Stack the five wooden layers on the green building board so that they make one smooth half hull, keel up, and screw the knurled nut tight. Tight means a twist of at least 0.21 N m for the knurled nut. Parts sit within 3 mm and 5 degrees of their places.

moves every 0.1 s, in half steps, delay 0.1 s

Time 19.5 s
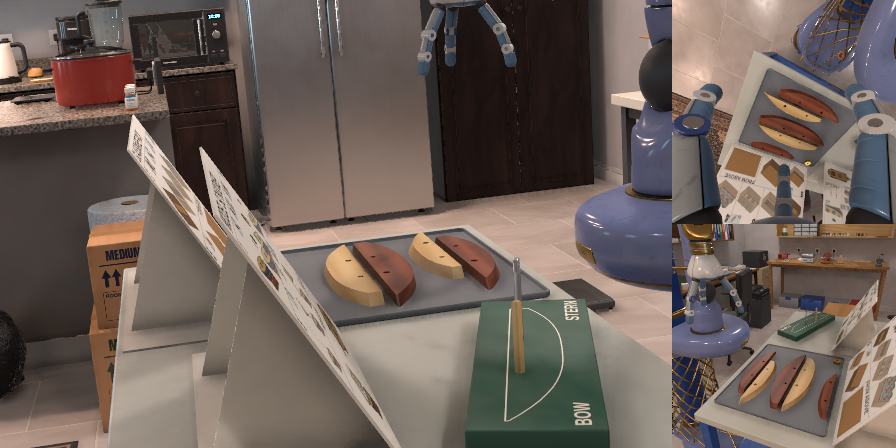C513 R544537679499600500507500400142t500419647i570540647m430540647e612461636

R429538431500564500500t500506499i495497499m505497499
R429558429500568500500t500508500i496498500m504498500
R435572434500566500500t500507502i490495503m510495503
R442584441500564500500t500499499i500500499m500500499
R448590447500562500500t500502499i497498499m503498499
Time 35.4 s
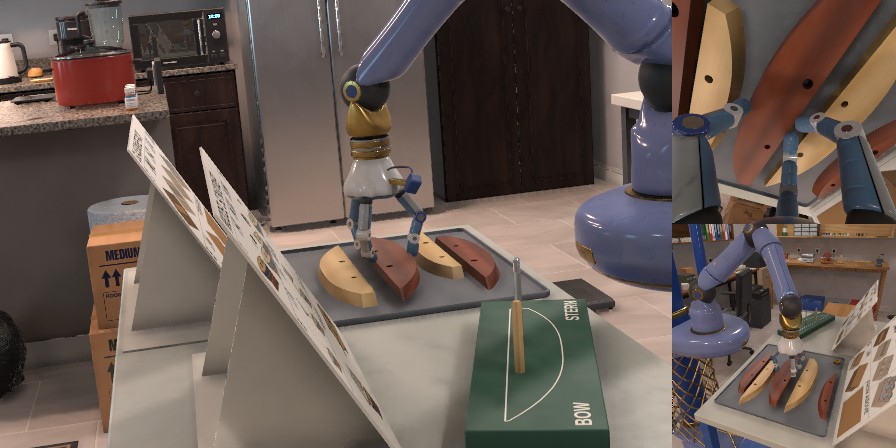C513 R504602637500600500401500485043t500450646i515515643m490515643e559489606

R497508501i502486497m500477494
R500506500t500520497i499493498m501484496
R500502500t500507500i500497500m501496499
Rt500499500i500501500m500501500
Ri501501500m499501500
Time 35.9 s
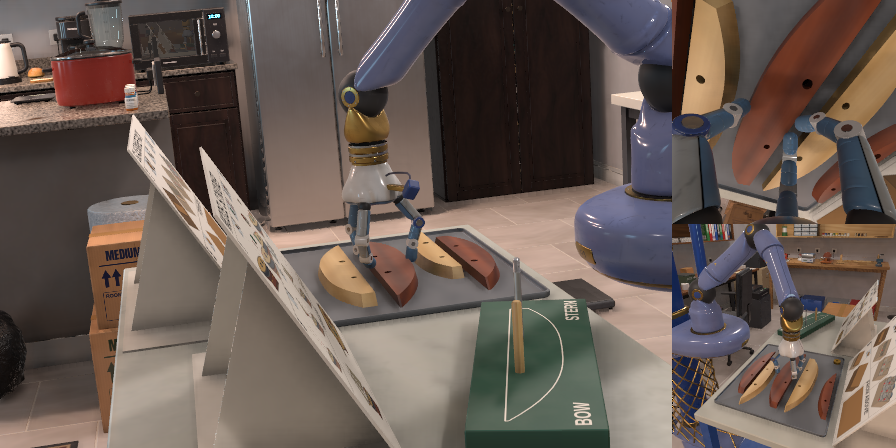C513 R504604637500600500401500485044t500450646i515515643m490515643e558490606

Rt500498500i502501500m498501500
Rt500496500i504502501m496502500
Rt500494500i511504502m489504501
Rt500489500i522509503m477508503
Rt500491500i524509503m472509503
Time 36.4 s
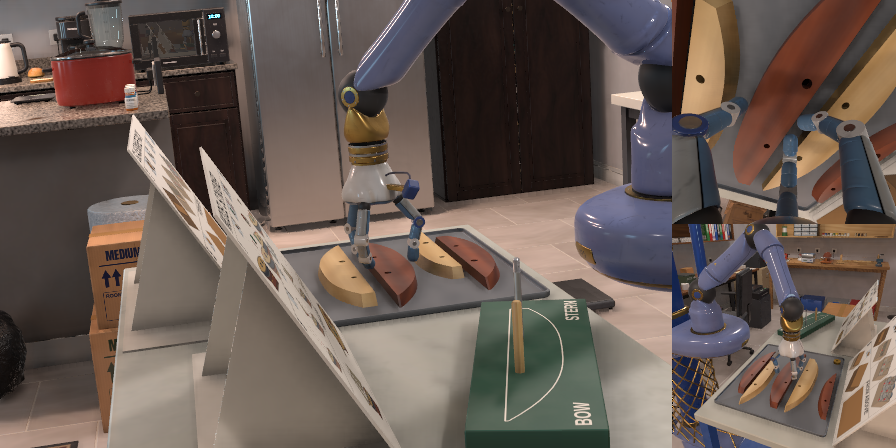C513 R504604637500600500401500485052t500446647i519517644m486517643e558490606

Rt500496500i519507502m476507502
Rt500501500i511504501
Rt500504500m493502500
Rt500505500
R500498500t500505500
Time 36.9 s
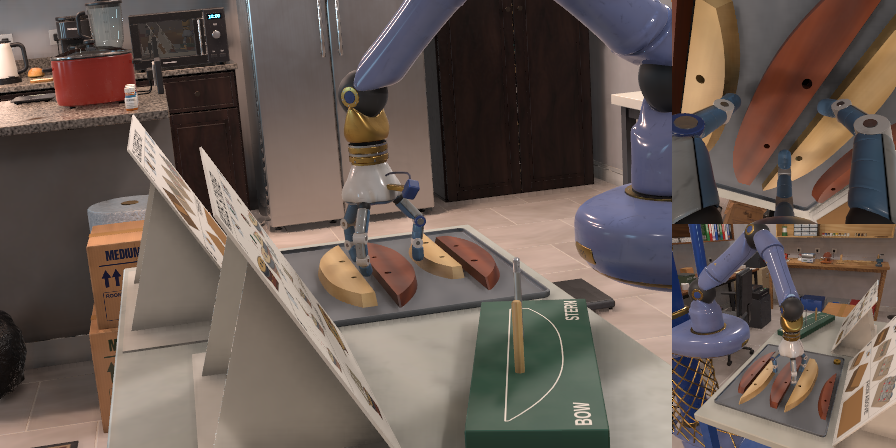C513 R504604637500600500401500485092t500440647i544526647m457526646e558490606

R500496500t500505500i501500500m499500500
R500494500t500504500
R502492501t500504500
R502494501
R503496499
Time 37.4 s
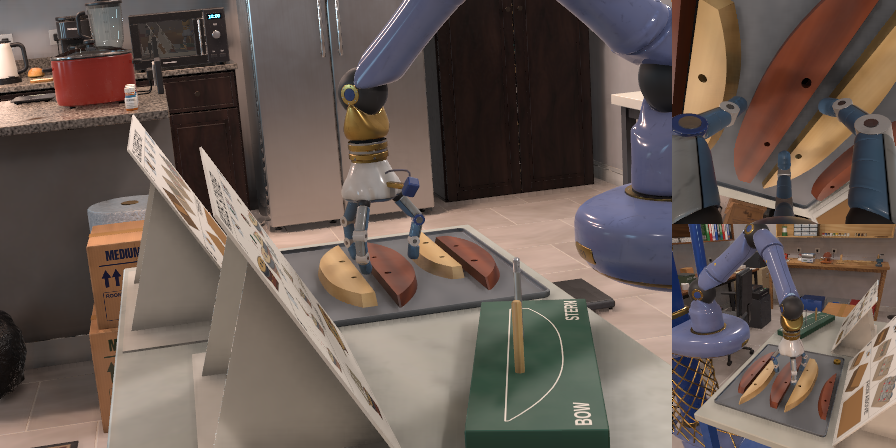C513 R504603637500600500401500485089t500446647i544526647m456526646e559490606

hold
hold
hold
R504502498500496500500
R508506495
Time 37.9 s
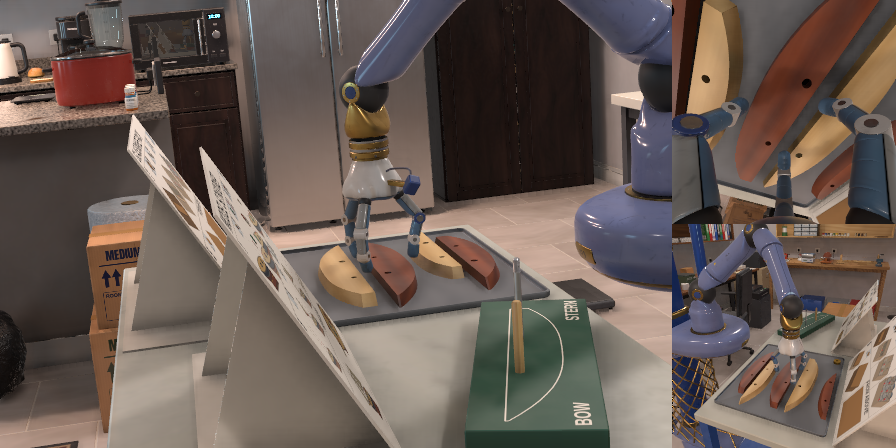C513 R504603637500600500401500485088t500448647i544526647m456526646e559489606

R507512497500498500500
R503518499500498500500
R500518500
R500514500
hold
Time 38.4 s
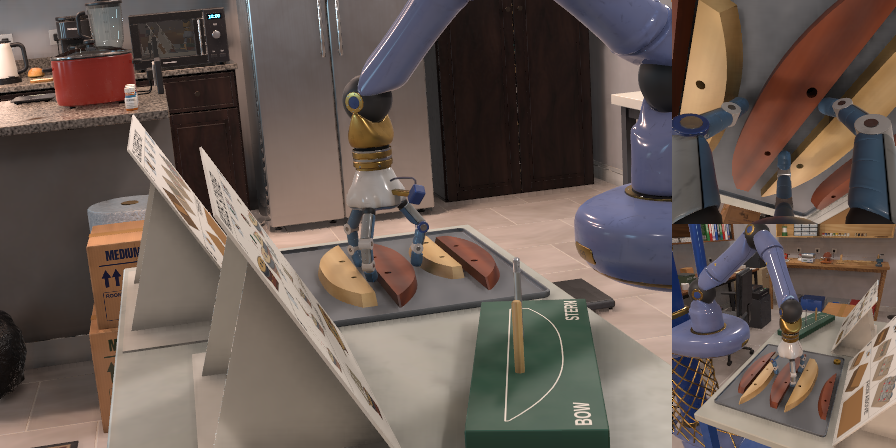C513 R505606637500600500402500482088t500448647i544526647m456526646e558490606

hold
Rt500503500i498498500m502498500
R500500500t500505500i496497500m504497500
Rt500505500
Rt500505500i496498500m504498500
Rt500501500i496498500m504498500
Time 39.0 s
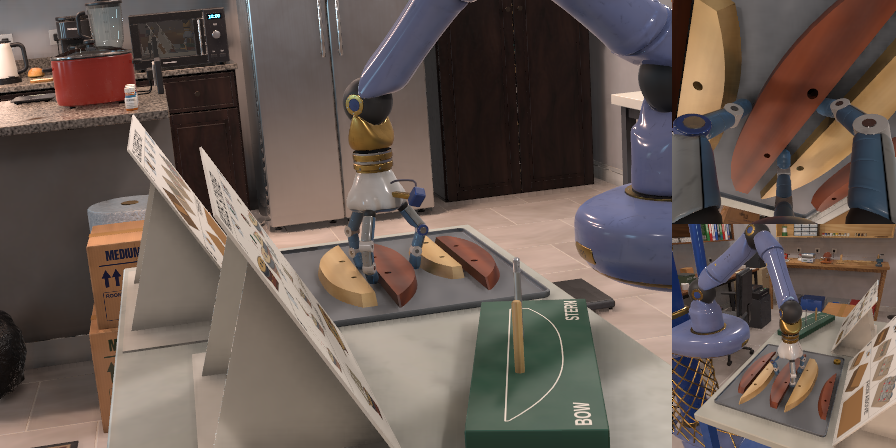C513 R505607637500600500402500482081t500451647i542524647m458524646e558491606

Rt500499500i496497500m504498500
Ri496497500m500499500
Ri496497500m499500500
Ri496497500
Ri495497500
Rt500509499i490494497m511494498
Rt500519497i480488493m522487494
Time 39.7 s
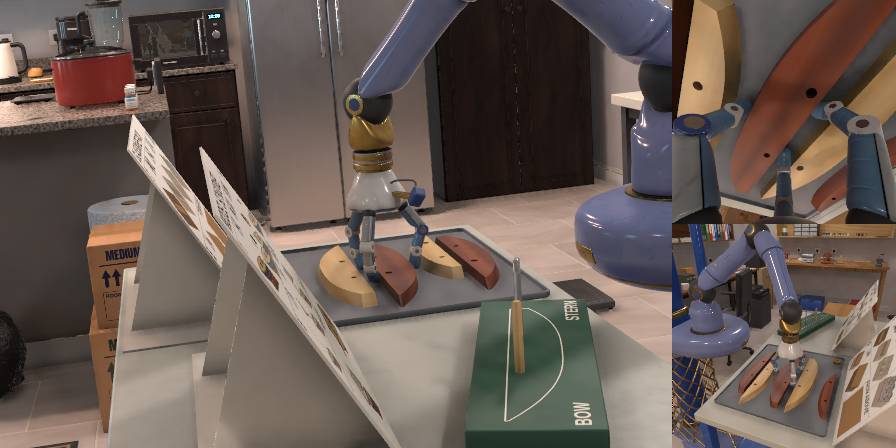C513 R505607637500600500402500482075t500451647i535521647m461523646e558491606

Rt500527494i474483489m530483490
Rt500527493i480483491m521484492
Rt500532491i486481493m513483494
Rt500530493i495481496m503482497
Ri498479496m500481497
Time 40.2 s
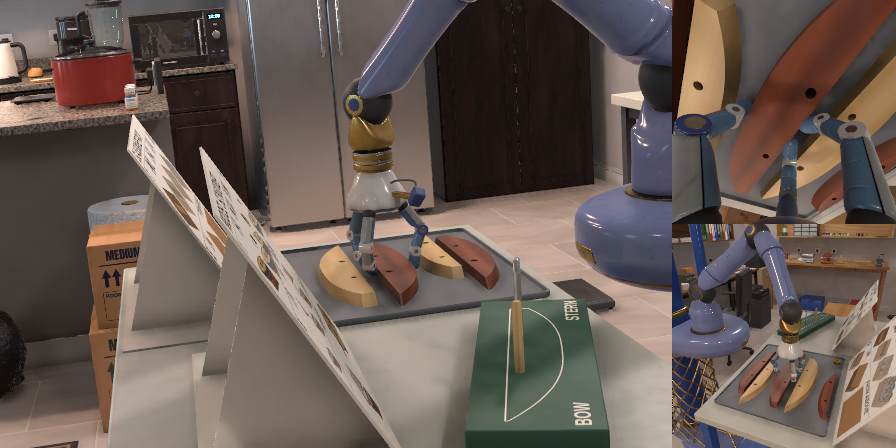C513 R505607637500600500402500482049t500452647i516519642m483519642e558491606

Ri499479496m500480497
Rt500530493i489484492m511485493
hold
hold
hold
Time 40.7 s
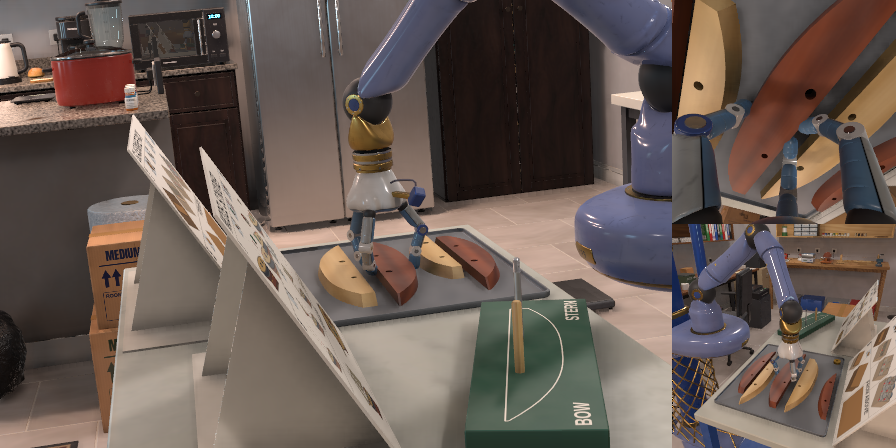C513 R505607637500600500402500482047t500452647i513518642m486518642e558491606

Ri493484495m506485495
hold
hold
Ri494483494m505484495
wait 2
R500496500
R500490500i495482494m505483495
R500484500
R500478500
R500474500
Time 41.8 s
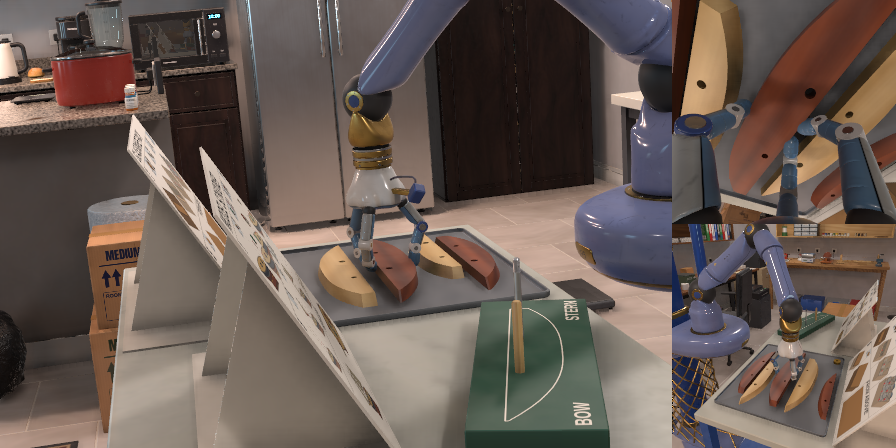C513 R505605637500600500402500482046t500452647i513518642m486518642e559489606

R500472500
R499480502t500530492i497481495m503483495
R499488502
hold
Ri493485494m507486495
